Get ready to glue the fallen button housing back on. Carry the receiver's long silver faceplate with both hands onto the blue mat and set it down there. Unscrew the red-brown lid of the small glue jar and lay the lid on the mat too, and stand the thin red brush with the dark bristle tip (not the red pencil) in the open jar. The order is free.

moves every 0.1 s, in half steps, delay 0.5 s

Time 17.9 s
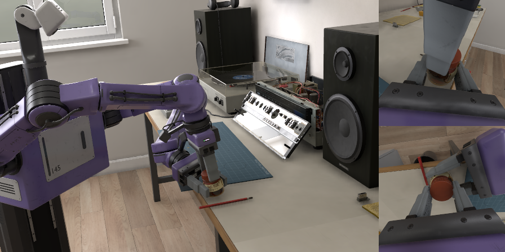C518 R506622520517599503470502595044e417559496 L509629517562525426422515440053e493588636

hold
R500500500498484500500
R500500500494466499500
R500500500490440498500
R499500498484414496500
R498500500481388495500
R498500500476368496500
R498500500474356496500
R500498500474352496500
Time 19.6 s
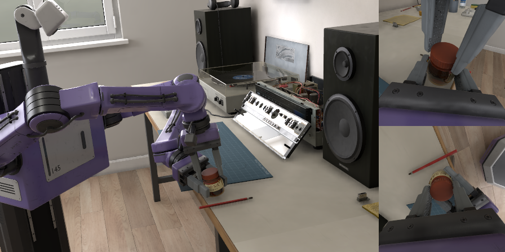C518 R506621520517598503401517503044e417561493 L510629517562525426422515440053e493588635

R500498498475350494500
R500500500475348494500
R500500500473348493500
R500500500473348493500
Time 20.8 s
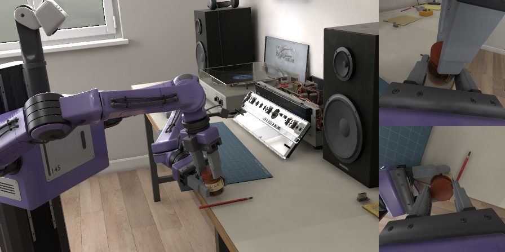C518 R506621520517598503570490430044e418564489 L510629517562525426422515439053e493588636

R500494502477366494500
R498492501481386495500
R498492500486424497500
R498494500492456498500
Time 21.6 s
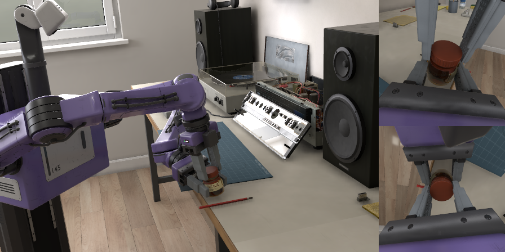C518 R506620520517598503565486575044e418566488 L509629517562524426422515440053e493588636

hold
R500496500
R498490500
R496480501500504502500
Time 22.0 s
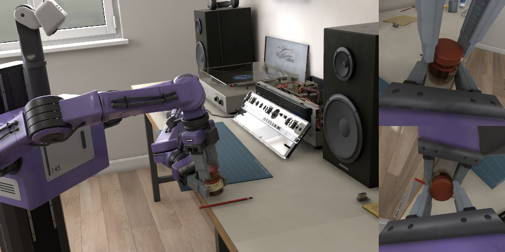C518 R506620520517598503550489586044e418566488 L509629517562525426422515440053e493588636

R494474501501508502500
R494470501501514504500 L510498502
R494470499502522507500 L521496505500498502500
R494474499502530509500 L547492511499496504500
R496480499504538509500 L570490517498494508500
R496484499504542511500 L593490522498492510500
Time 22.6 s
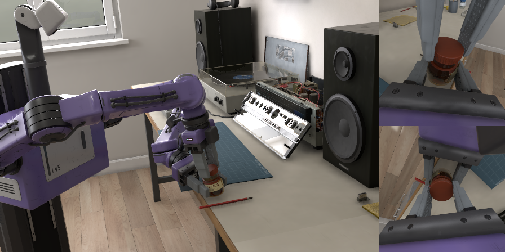C518 R506619520517598503549489586044e418565488 L510629517562525426422515440053e493588636

R498486500504544511500 L611490527498490510500
R498486500501544513500 L623492529497488512500
R496486499501544513500 L628496531495486511500
R496484499502544511500 L630498531495486511500
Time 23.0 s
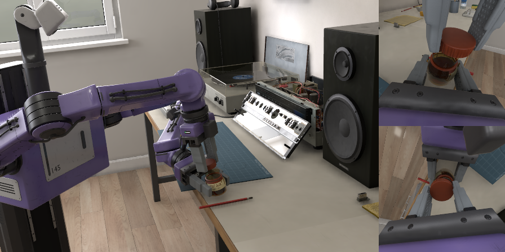C518 R505614520515599503558489581044e418564490 L512629518563525426422515439053e493588637

R496484501500544510500 L628502531495488511500
R496486499500542510500 L623506529498488510500
R498488501500538510500 L614510529498488510500
R498492500500528508500 L597516525498490508500
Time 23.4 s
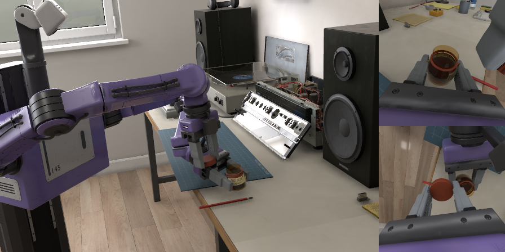C518 R504612520509600502575492566044e419564494 L527628521564527429424510436053e492589641

R498494500499520504500 L577520521498492508500
R498496500500512502500 L553522513
L533522508
L516518504
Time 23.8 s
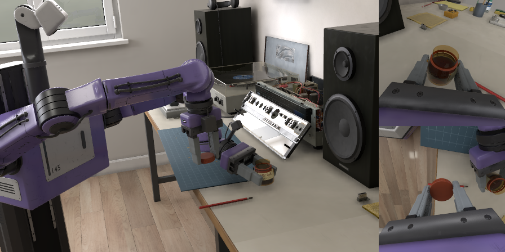C518 R504610520504600501588497547044e421564499 L547628526567530432428504430053e492589642

hold
L502506500
hold
hold
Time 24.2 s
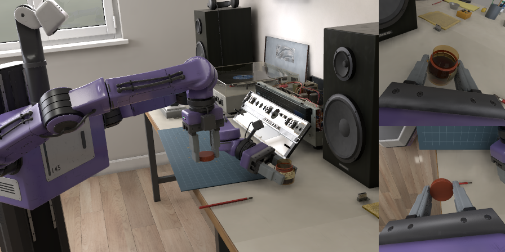C518 R504609520500600500594500535044e422565502 L560631529569532435431501427053e493590640

hold
L500502500500500500525
hold
hold
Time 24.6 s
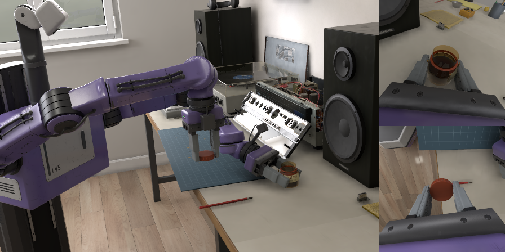C518 R504609520500600500594500534044e422565502 L562633529569533435432500427053e493592639

hold
R500500502500502500500 L495496503
R499502506500506500500 L490492508
R498506516500512500500 L479484520
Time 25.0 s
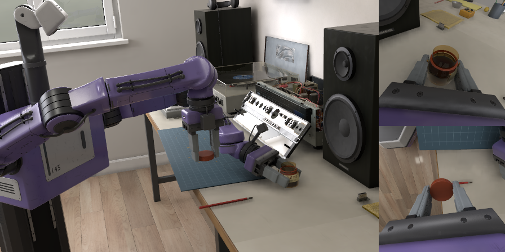C518 R504609520500600500594500534044e422565502 L562633529569532435432500427058e493592639

R495512528500520500500 L465476533
R493516537500528500500e501494513 L454464547496502499500
R491520547500536500500 L450454562490504498500
R491522553500542500500 L459444577481508495500
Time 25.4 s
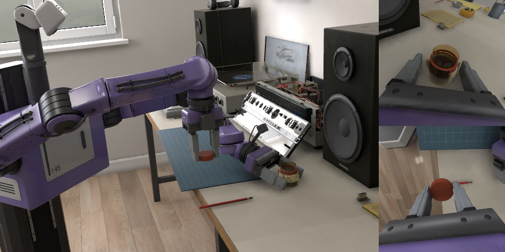C518 R504609520500600500594500534044e422565502 L562634529569532435432500427078e493592639

R490524557500544500500 L475438589469512493500
R492526560500546500500 L494432601459512490500
R490526559500546500500 L512430614453508489500
R490526559502546500500 L525434627457498492460
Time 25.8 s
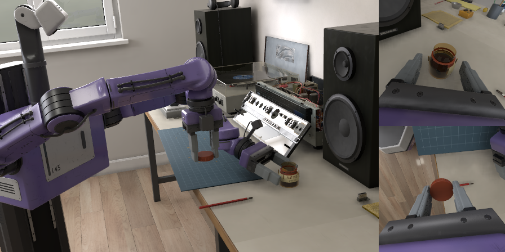C518 R503610523500600500597500526044e422565503 L558631533569532435432500427078e491590644

R490526559502544500500 L535438638468484496460
R491528553500542500500 L540444641481466502460
R493536548500538500500 L543452640495450511475
R493548539500530500500 L541466631506440520500
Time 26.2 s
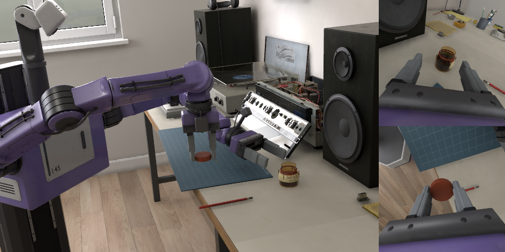C518 R502614531500600500600500504044e422564505 L554622545567521429428493431078e484594660

R495560528500522500500 L537480620515434530500
R496570516 L530494608523430541500
R498574508 L524502596528430546500
R500570502 L516506586529432550500
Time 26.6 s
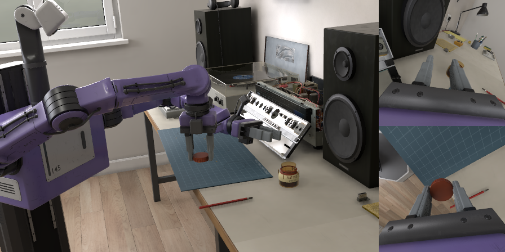C518 R501618540500600500598500480044e423565508 L558612565571505430432481429036e473599673

R500558500 L512508579531434553500
R500542500 L507508572529438552500
R500528500 L504506563526442547500e553470443
L499504549521452540500
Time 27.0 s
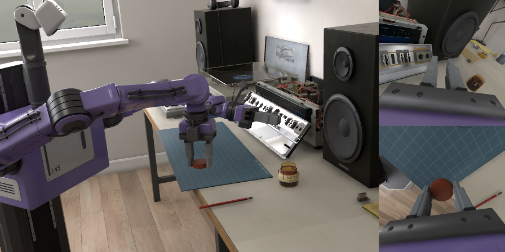C518 R500626545500600500594500467044e425568508 L565607584589517457460478411020e468598677

L498504534515464530500
L497502520509476521500
L500500510505486512500
R500502500500502500500 L499500504
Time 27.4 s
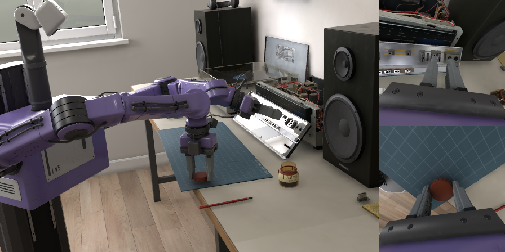C518 R500635546500600500594500466044e426571507 L568608597590543493498487401020e474595672

hold
hold
R500502500500500500500
hold
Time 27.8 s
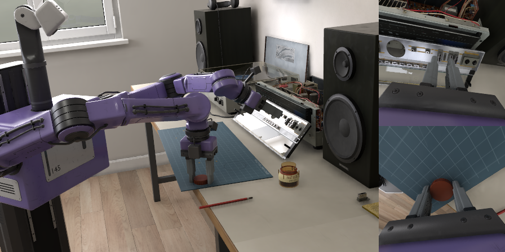C518 R500637546500600500594500466044e426572506 L568609604580558516521498402020e480591665

L502502500
L506506501
L512512503
L519518505
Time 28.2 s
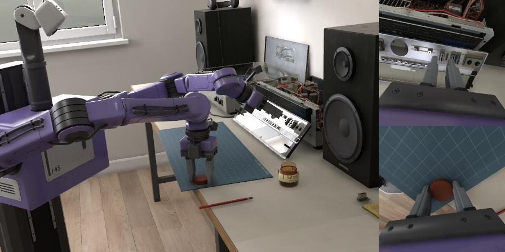C518 R500637546500600500594500465044e426572506 L567609605578560519524500403020e481591664

L527524507
L531528507
L533530508
L529526507
L525522506
L518516504
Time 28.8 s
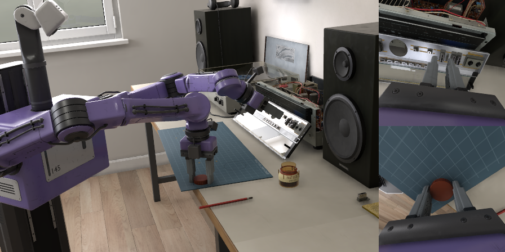C518 R500637546500600500594500465044e426572506 L569610605578560519524500403020e481591664

L512510503
hold
hold
hold
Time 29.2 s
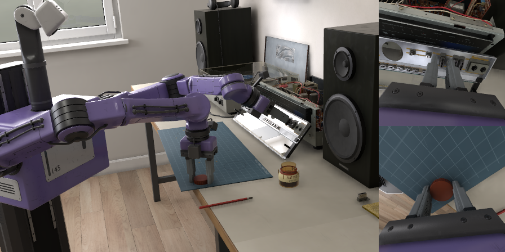C518 R500637546500600500594500465044e426572506 L574614606578560519524500403020e482592663

L500500500500500500480
hold
hold
L500500500
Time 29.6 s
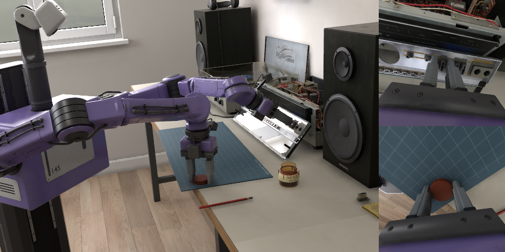C518 R500637546500600500594500465044e426572506 L576616607578560519524500403020e482592662

hold
hold
R500502500500500500516
hold
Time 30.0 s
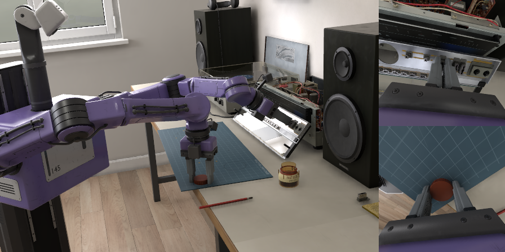C518 R500637546500600500594500465044e426572506 L576616607578560519524500403009e482592662

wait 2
R500496500
R500490500 L498500500
R502476500502500499500 L496498499500500500500
R503462503505500495500 L493498496500502502500
R510450509511498488500 L487498495500504502500
R521446517520498478500 L481496493498504501500
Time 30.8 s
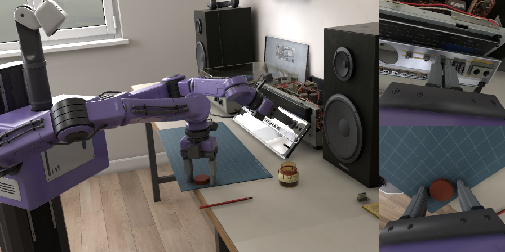C518 R500637546500600500594500465060e426572506 L576616607577560519524500403009e482592662

R533448526531498466500 L477494492497506503500
R545454535540498454500 L473492492497506503500
R553460544548498444500e480508413 L471492491495508505500
R559464547552498438500 L467492490497508505500
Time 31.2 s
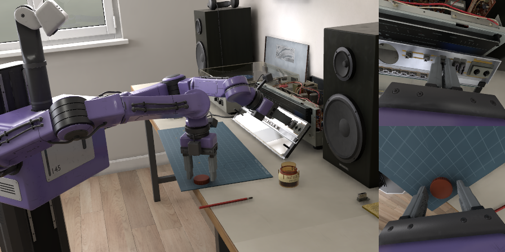C518 R500634546501600501594499465060e426571506 L575616607577561518523500403009e482592662

R562464550553500434500 L466496488497508505500
R566466553553504433500 L464498487497508505500
R569468554551508432472 L462498487496508507500
R571470554551512432500 L460498486496510507500
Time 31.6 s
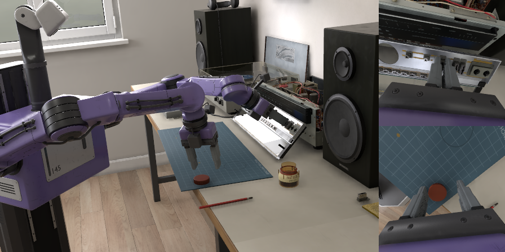C518 R505627550518597516593488466060e423569499 L572616605577563515520499402009e481592664

R569474554548514437500 L462500489496508507500
R564480550546516447500e515540506 L467500490499508506500
R555488552542516454500e524566512 L473500492499506506500
R551494551540518462500 L479500493
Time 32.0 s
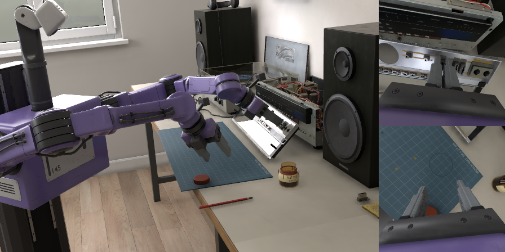C518 R515622557548578539585468459060e421573487 L567616604575565510515498401009e479593666

R554498550539520464500 L483500494497502503500
R552500539536522472500 L486500497498502501500
R545500525530522478500 L492498498
R532502514520516486500
